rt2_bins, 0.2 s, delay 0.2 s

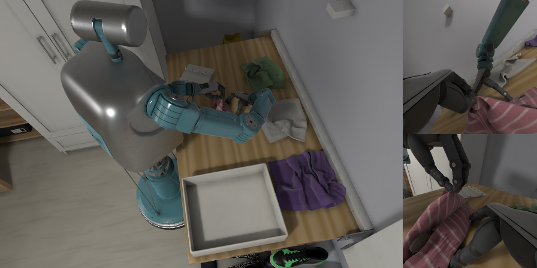R 441 -154 799, -48 28 -83, 45 89 4, 91, tips 15 -6 124, 21 100 126, 4 100 126. L 403 -116 895, 41 -25 -88, -80 37 -48, 0, tips 15 -44 122, 20 -58 124, 4 -55 124. Base. Camera -199 -733 1915, 32 44 -84, 70 -71 -11

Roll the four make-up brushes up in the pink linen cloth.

0 128 128 128 129 133 130 14 128 128 128 128 128 128 128 128 128 131 126 128 127 126 128 255 128 128 128 128 128 128 128 128 128 128 128 128
